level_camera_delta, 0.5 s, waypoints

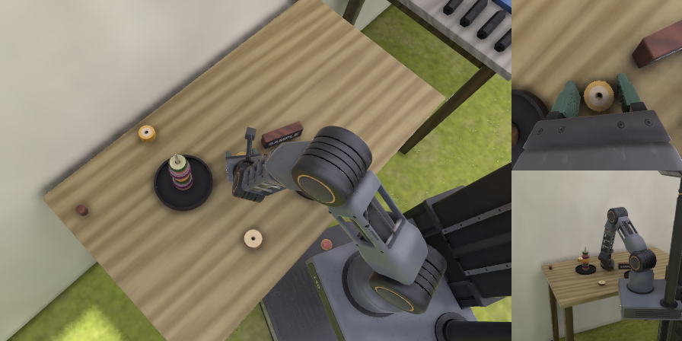R 40 974 420, -8 71 70, 99 -2 13, 61. Base. Camera 1000, 8 93 36, 100 -8 0

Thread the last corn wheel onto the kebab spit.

R500501500500500500468 B500500500
